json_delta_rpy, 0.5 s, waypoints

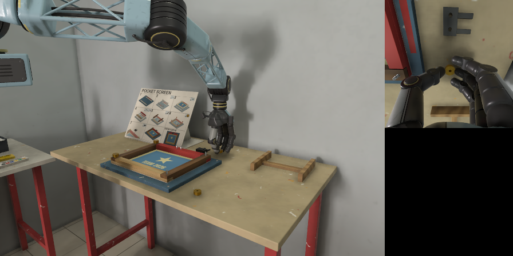R 855 11 40, 0 -1 -100, 94 33 0, 20, tips 0 -20 175, 30 14 176, 0 23 179, -30 16 176. Camera 168 -948 433, 48 84 -25, 86 -50 -2

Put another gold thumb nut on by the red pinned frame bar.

{"arm": {"position": {"x": -74.4, "y": -35.3, "z": 59.7}, "rotation": {"roll": 1.4, "pitch": -3.3, "yaw": 9.1}, "grip": 0.03, "thumb": {"thumb_x": 0.0, "thumb_y": 6.5, "thumb_z": -2.8}, "index": {"index_x": 0.0, "index_y": 0.1, "index_z": 0.0}, "middle": {"middle_x": 0.0, "middle_y": -10.6, "middle_z": -3.3}, "ring": {"ring_x": 0.0, "ring_y": -0.4, "ring_z": -0.1}}}
